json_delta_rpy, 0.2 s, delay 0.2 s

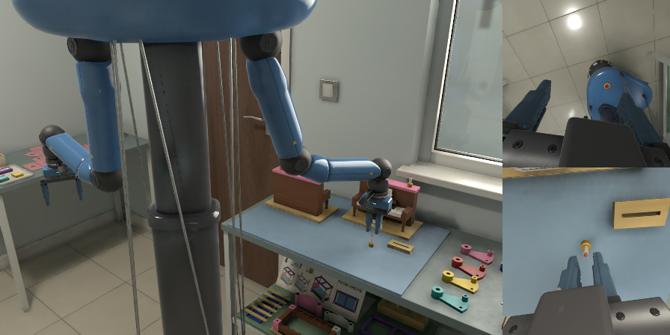R 187 -620 811, 0 1 -100, -62 -78 -1, 21. L 310 440 930, 0 0 -100, 30 -95 0, 94. Base. Camera -1088 -81 1563, 93 -8 -37, -9 -100 -1

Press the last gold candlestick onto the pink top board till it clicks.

{"right": {"position": {"x": 0.8, "y": -0.3, "z": -2.3}}}
